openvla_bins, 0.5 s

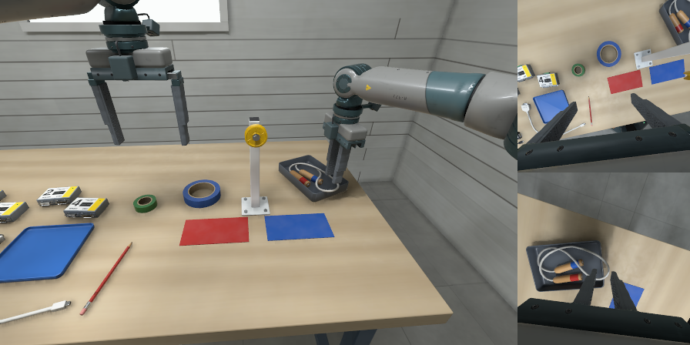R 215 7 703, -1 84 55, 23 54 -81, 33. L -222 -72 507, 0 85 53, 100 1 -2, 128. Camera 468, 0 -85 -53

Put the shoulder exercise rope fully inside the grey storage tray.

130 155 138 126 109 115 56 128 128 128 128 128 128 255
